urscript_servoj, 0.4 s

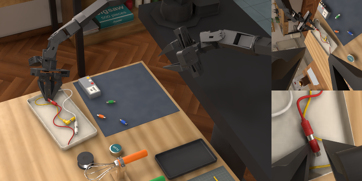R joints 14 62 50 35 46 60, 678 -231 770, 31 50 -81, 83 27 49, 19. L joints 65 9 99 -47 29 128, 357 16 1037, 64 -50 -58, -21 62 -76, 36. Camera 855 951 1876, -30 -68 -67, -93 38 3
servoj([0.2409, 1.0872, 0.8670, 0.6144, 0.8079, 1.0410]) # right
rq_move(182) # right
servoj([1.1270, 0.1506, 1.7308, -0.8196, 0.5129, 2.2356]) # left
rq_move(118) # left

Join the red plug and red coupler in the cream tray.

servoj([0.2350, 0.9992, 0.9675, 0.6180, 0.8163, 1.0366]) # right
